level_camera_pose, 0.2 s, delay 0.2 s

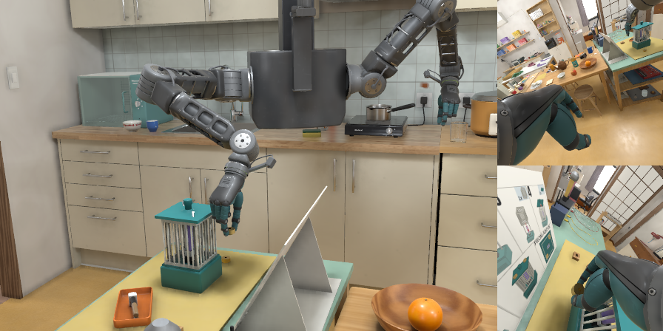R -62 466 1259, 0 100 0, -54 0 -84, 10, tips 15 29 125, 15 64 126, 7 44 65, -10 41 58. L 707 313 1916, -17 98 1, 9 1 100, 23, tips 15 -20 124, 15 -73 125, 7 -43 74, -10 -40 66. Base. Camera 644, -1 23 97, 100 3 0
R484617565500600500446500416010t500500500i500500500m500500500r500500500 L677578729483598501509501600023t500500500i500500500m500500500r500500500 B500500500

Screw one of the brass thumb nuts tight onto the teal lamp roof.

R465596566500600500480500402000t501510497i501490497 L677578729483598501509500600023i500500499r499500500
